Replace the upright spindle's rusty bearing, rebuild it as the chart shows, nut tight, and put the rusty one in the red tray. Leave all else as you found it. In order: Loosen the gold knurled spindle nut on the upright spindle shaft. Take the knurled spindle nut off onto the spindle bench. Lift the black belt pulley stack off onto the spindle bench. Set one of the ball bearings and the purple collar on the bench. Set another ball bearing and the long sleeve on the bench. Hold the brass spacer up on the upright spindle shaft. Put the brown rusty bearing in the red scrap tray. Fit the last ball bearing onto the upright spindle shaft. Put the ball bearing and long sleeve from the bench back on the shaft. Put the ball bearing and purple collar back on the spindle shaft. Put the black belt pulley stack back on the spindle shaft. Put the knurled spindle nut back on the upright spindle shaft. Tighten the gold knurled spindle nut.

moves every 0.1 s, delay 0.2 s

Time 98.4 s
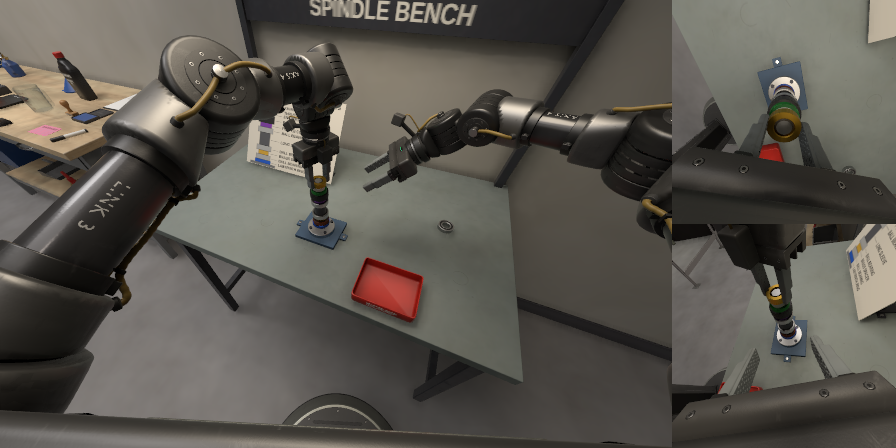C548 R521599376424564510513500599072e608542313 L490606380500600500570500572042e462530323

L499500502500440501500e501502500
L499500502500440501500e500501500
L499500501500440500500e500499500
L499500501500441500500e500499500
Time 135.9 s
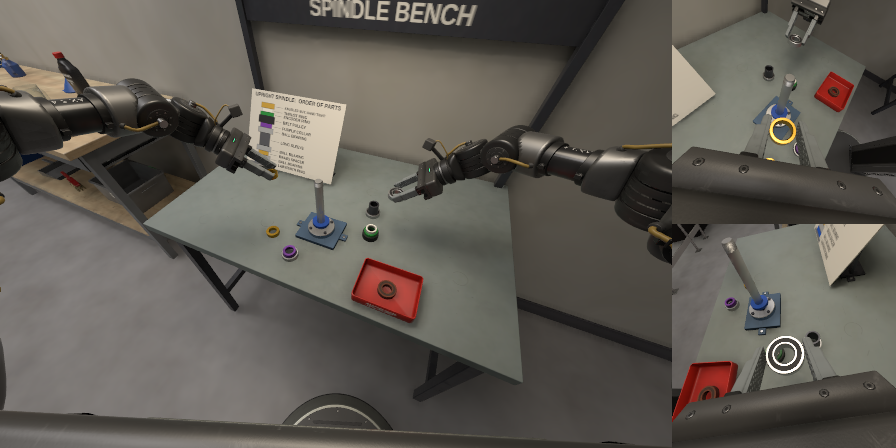C548 R542616382427565520526500597051e618553308 L460596379576564503504500400035e386535313

R452474498500496501500
R451474498500496500500
R450476498500497500500
R448481497500497500500
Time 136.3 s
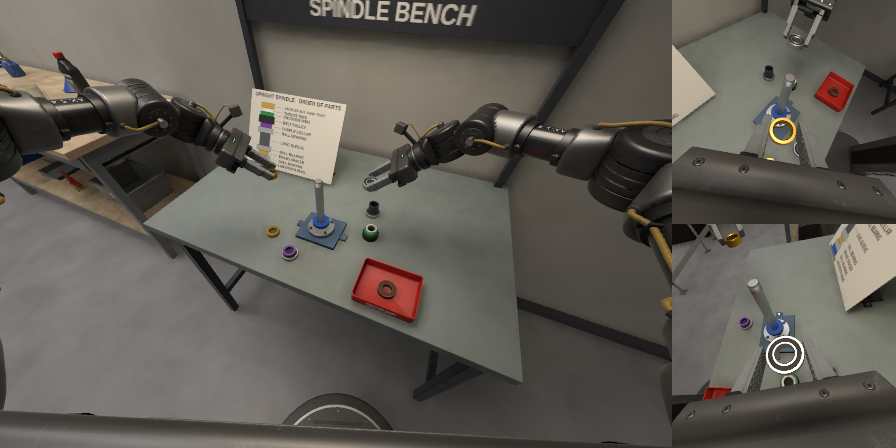C548 R522605382425564516521500598051e608548314 L460596379576564503504500400035e386535313

R448486497501497501500
R450493498501496501500
R453499498
R465501498500498500500
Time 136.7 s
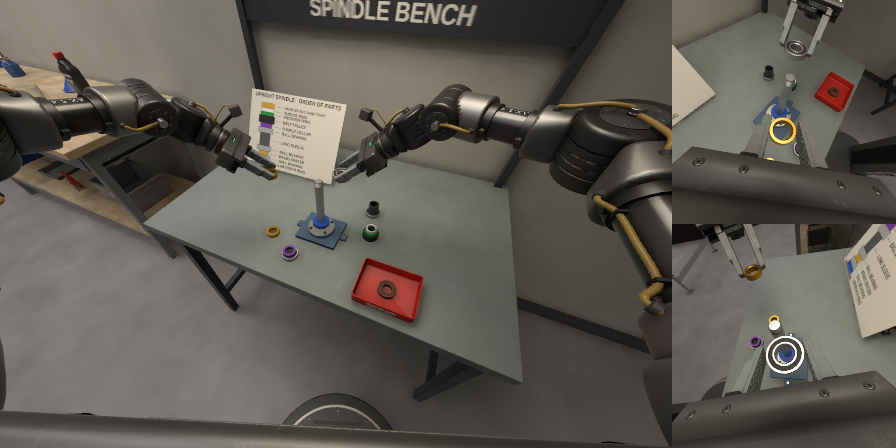C548 R501598381424564513516500599051e594544319 L460596379576564503504500400035e386535313

R477501499500498500500
R491500499
R498500499
hold
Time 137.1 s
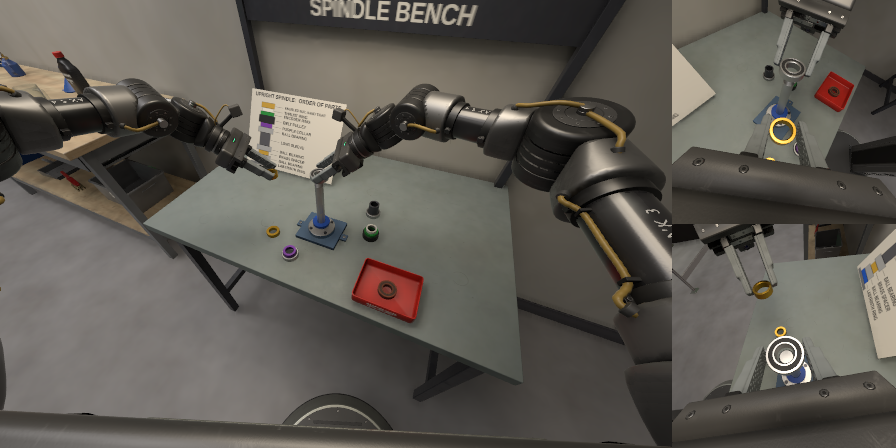C548 R488599380424564510513500599051e581545322 L460596379576564503504500400035e386535313

hold
R500499500
R500502500
R500506500
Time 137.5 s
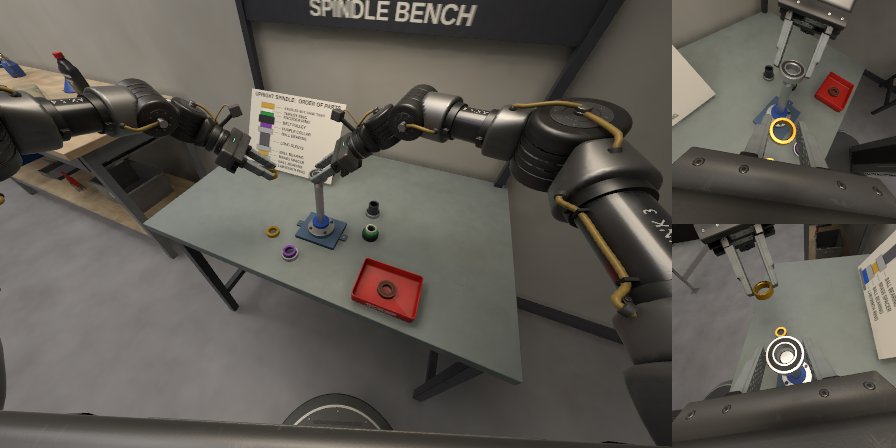C548 R487599380424564510513500599051e580545322 L460596379576564503504500400035e386535313

R500512500
R500517500
R500525499
R500534500
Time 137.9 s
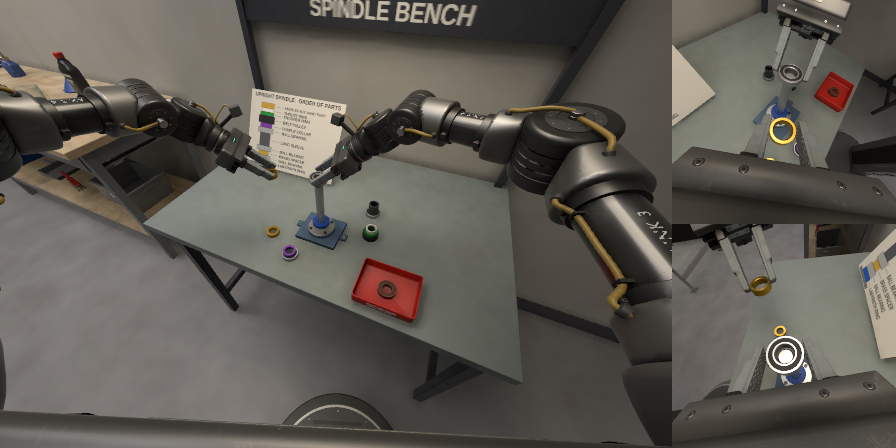C548 R487602380424564510513500599051e580547322 L460596379576564503504500400035e386535313

R500540500
R500542500
R500542500
R500542500
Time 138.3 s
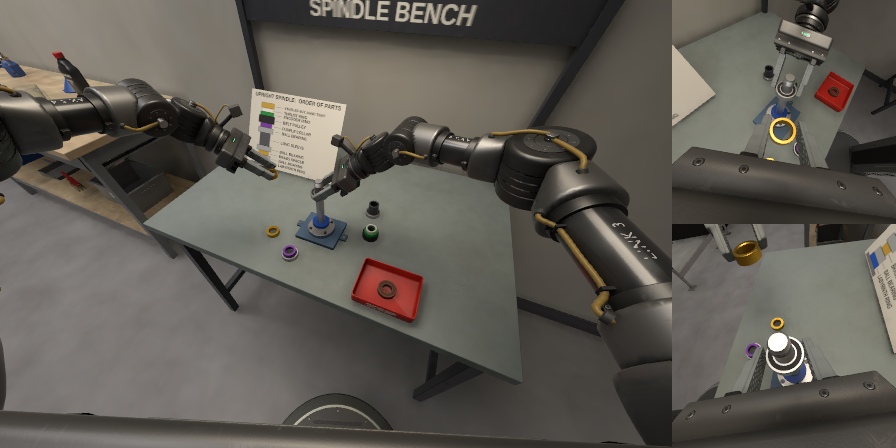C548 R487619380424564509513500599051e578557323 L460596379576564503504500400035e386535313

R500541500
R500537500
R500529500
R500519500
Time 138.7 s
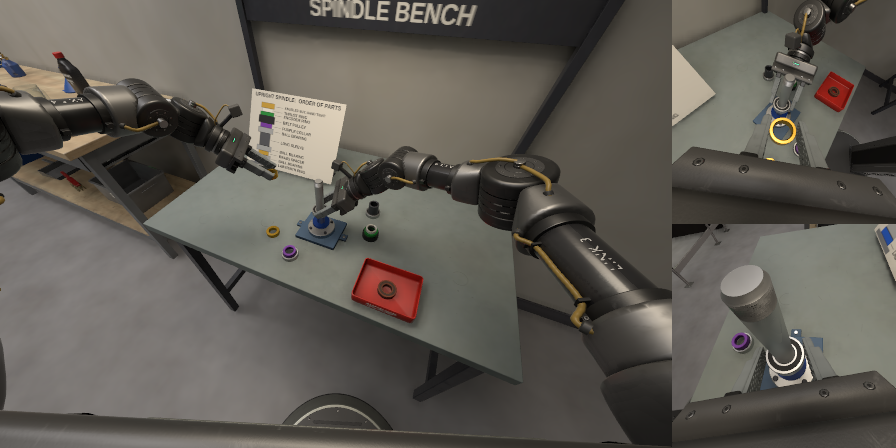C548 R487636380424564510513500599051e574568322 L460596379576564503504500400035e386535313

R500510500500500500519
R500504500
hold
hold
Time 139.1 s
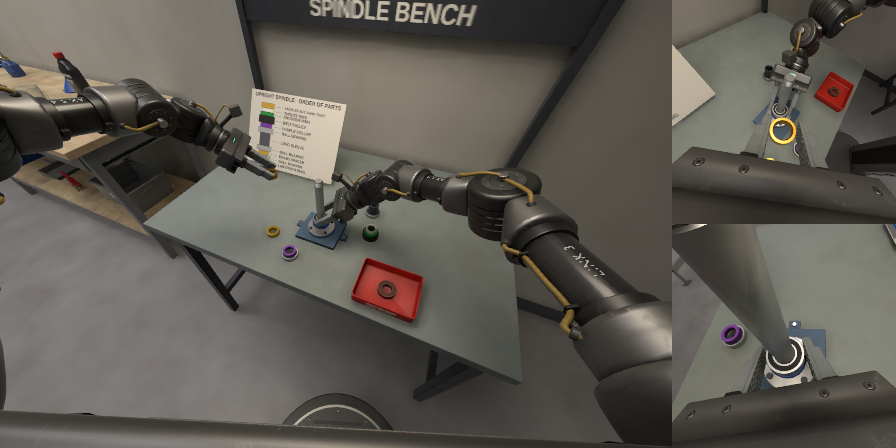C548 R487641380424564510513500599052e572572322 L460596379576564503504500400035e386535313

hold
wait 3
R506498499 L505500500
R513495498 L512500500
R524491497 L524500501
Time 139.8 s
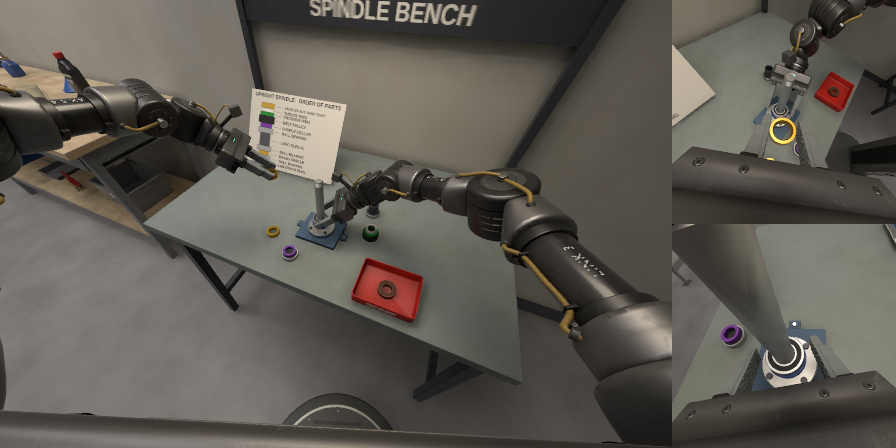C548 R487641380424564510513500599070e572572322 L460596379576564503504500400035e386535313

R532489497500501500504 L535500501
R538490502500502500500 L543502502
R539493508500504500500 L547503502
R540497518500506500500 L544504502
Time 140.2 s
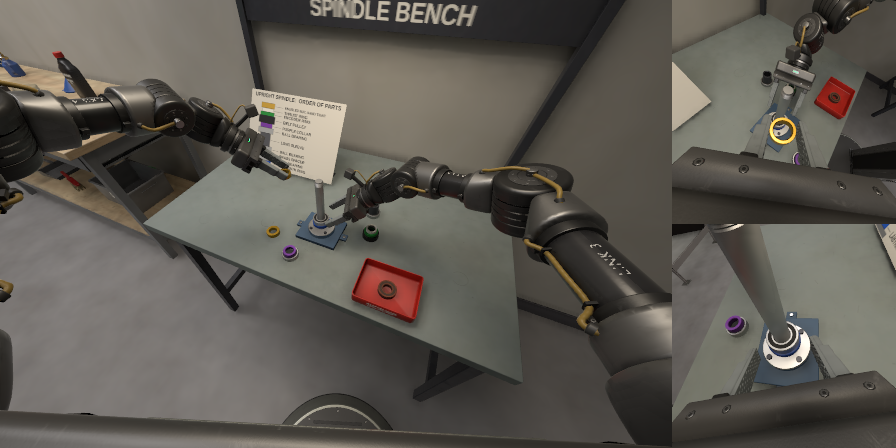C548 R500637380424564511514500599074e585568321 L473597380576565503504500400035e393536317

R542501525499508500500 L538505501
R543503530499509500500 L528504501
R542504531500510499500 L517503500
R539503529501510500500 L507500500
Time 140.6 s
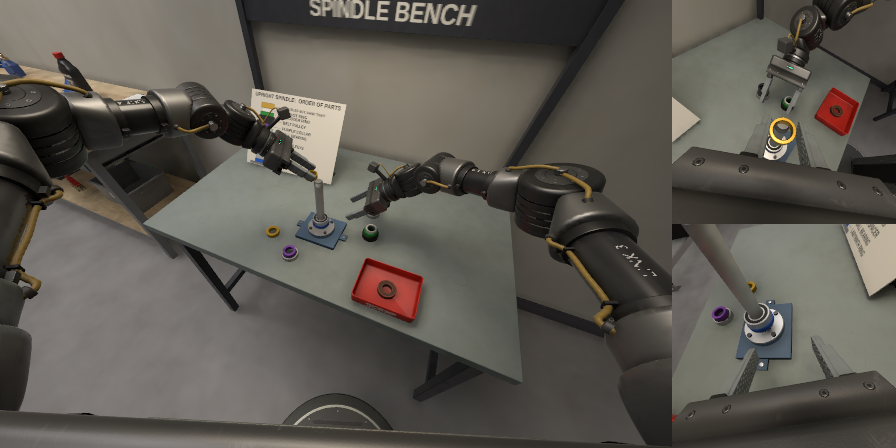C548 R515637387425564517523500597074e591568319 L488599380576565503504500400035e401538321

R535502526500509500500 L502499500
R526502519500507500500
R516501512500504500500
R507501506501502500500
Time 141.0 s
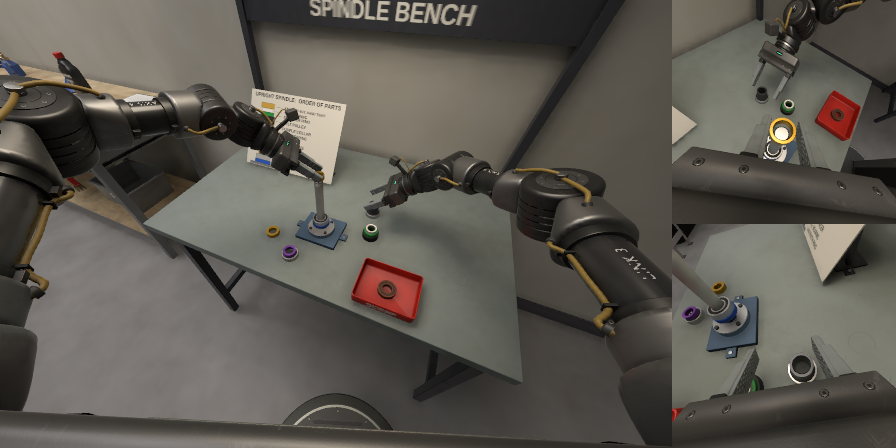C548 R531638400429564528537500593074e592570319 L491599380576564503504500400035e404539322

hold
hold
hold
R500505500 L500505499
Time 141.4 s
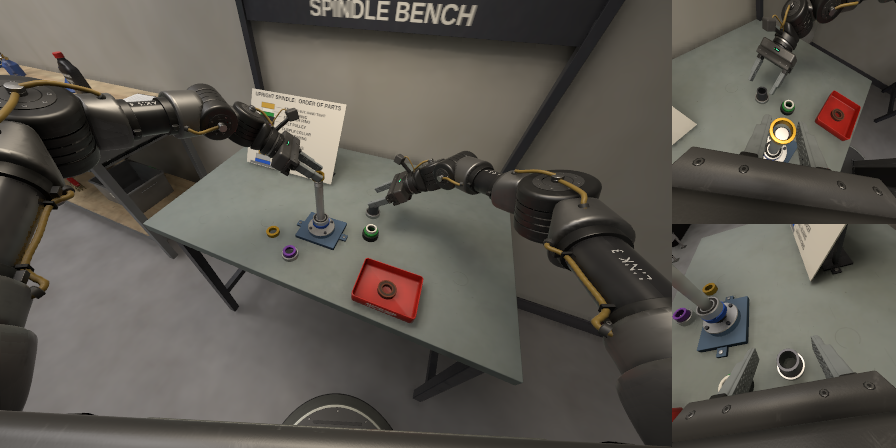C548 R533638401429564529538500592074e592570318 L491599380576564503504500400035e404539322

R500511500 L501512499
R500521500 L501519499
R500527500 L500525500
R500530500 L500534500
R500525500 L500542500
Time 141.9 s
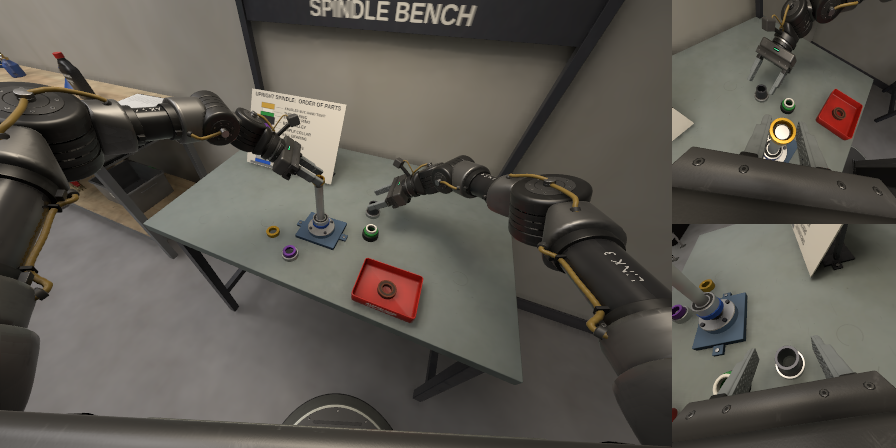C548 R533643401429564529538500592074e590574319 L491603380576564503504500400035e404541323

R500518500 L500547500
R500511500500500500466 L500548500
R500505501 L500544500500499500500
L500539500
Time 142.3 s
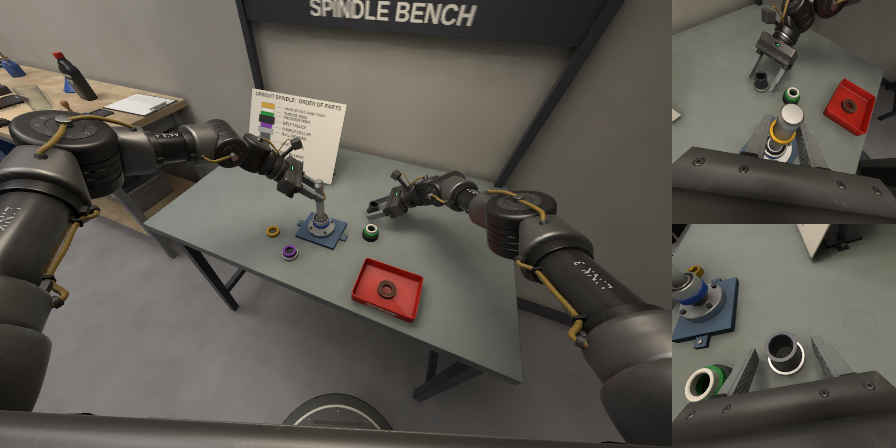C548 R533653401429564529538500593074e583582318 L491620380576564503504500400034e406551324

L500529500
L500518500500500500519
L500508500
hold
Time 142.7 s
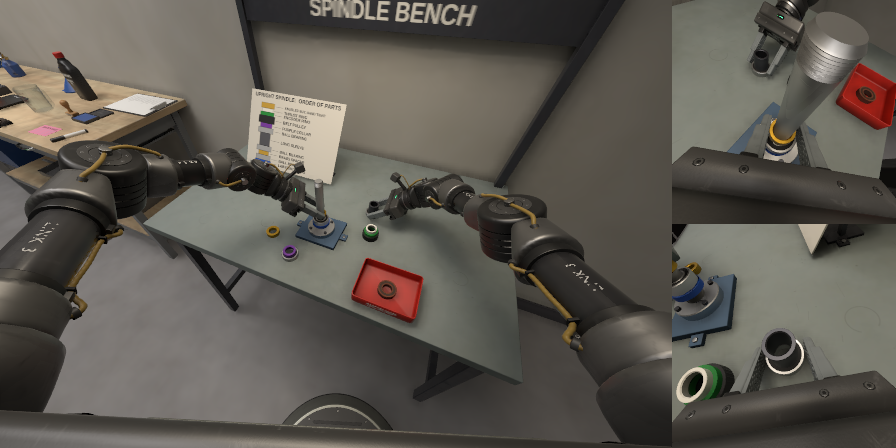C548 R533655401429564529538500593050e581583318 L491637380577564503504500400034e410563325

hold
hold
hold
R500493500 L494498499
R500484500 L486495499
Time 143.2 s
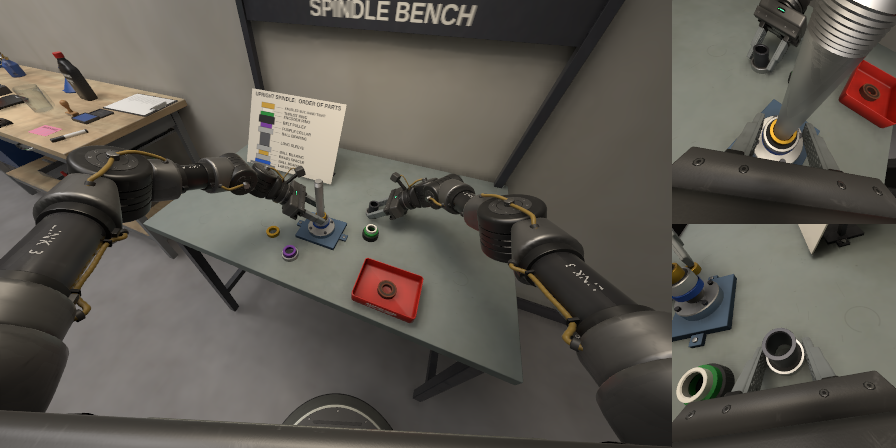C548 R533655401429564529538500593050e581583318 L491638380577564503504500400053e410564325

R500469500 L476491499
R499457498 L469489496500500500520
R493451495500499500500 L469493489
R485451492499497500500 L472499482
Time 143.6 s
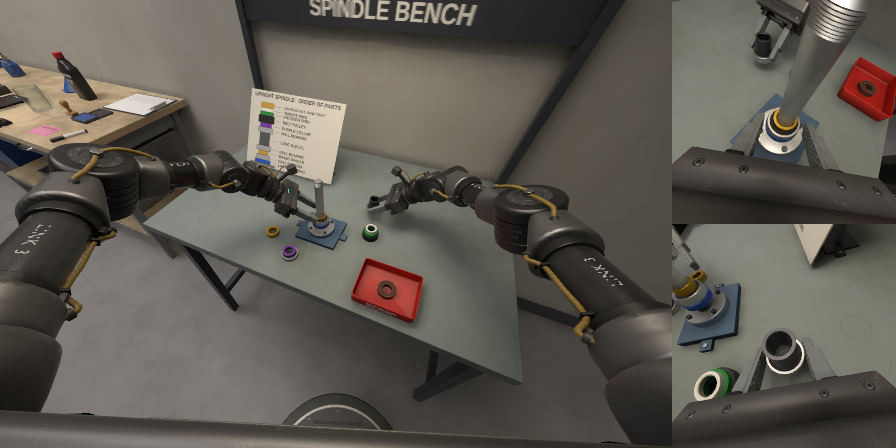C548 R533647401429564530538500592050e586578318 L484636380577564503504500400053e405562323

R477452489499496500500 L476509471
R472453487500495500500 L479517461500500500500e468500484
R469452485500495500500 L482521456
R469454485500495500500 L486518460
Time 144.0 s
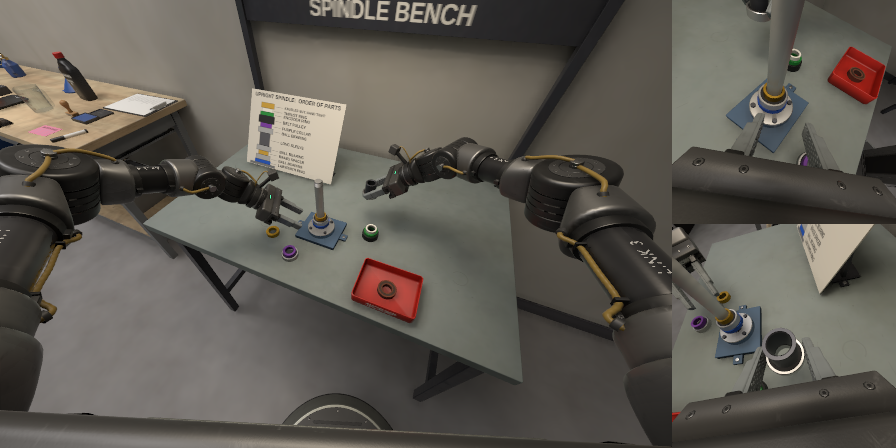C548 R526627398428565526535500594050e594564319 L473637371576564503504500400053e393559319

R468455485500494500500 L490514470
R467457484500494500500 L494509481
R463463482500494501500 L497504492
R457470480500493501500
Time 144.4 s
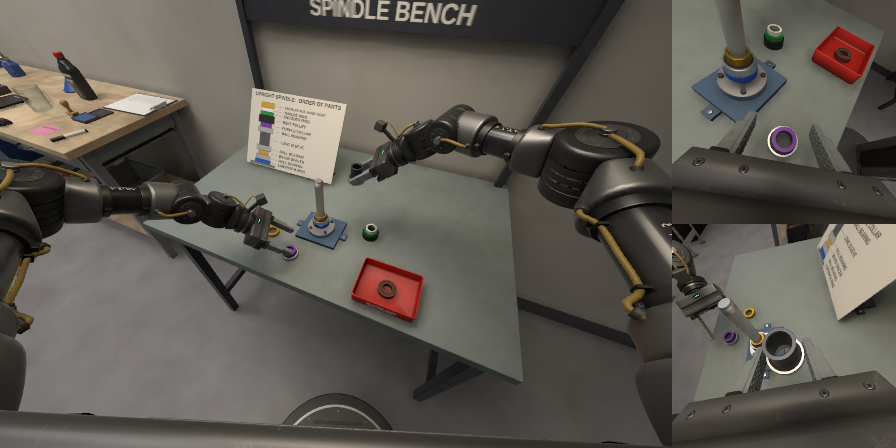C548 R513608392427565521527500596050e593551320 L468644357576564504505500400073e383561312

R455483479500492501500
R456493480500492500500
R466500484500494500500
R479500490500497501500
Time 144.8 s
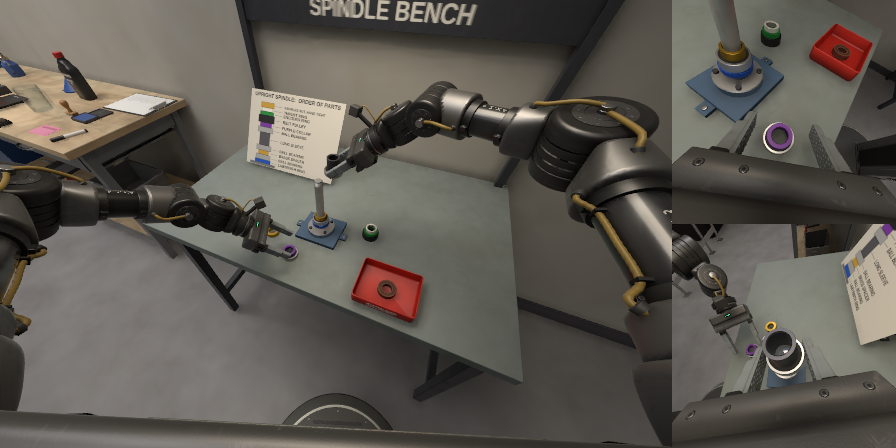C548 R496598384425564513517500598050e586544321 L468644355576564503504500400073e381561311

R491500495
hold
hold
hold
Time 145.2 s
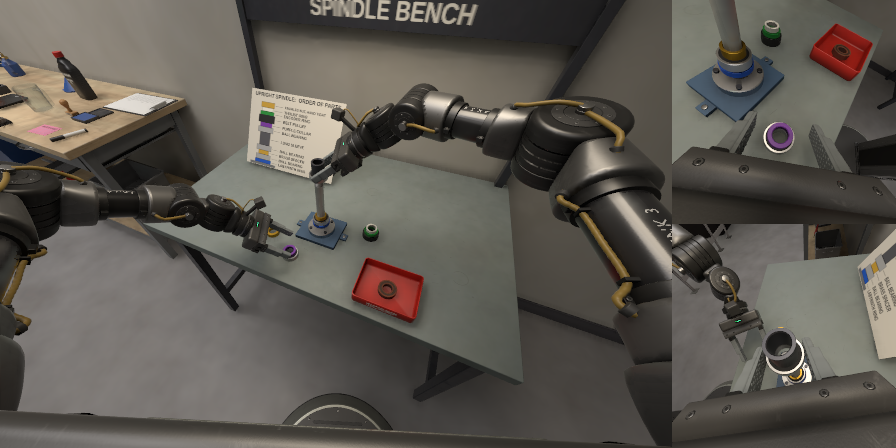C548 R487598380424564510513500599050e580545322 L467644355576564503504500400073e381561311

R500499499
hold
hold
hold
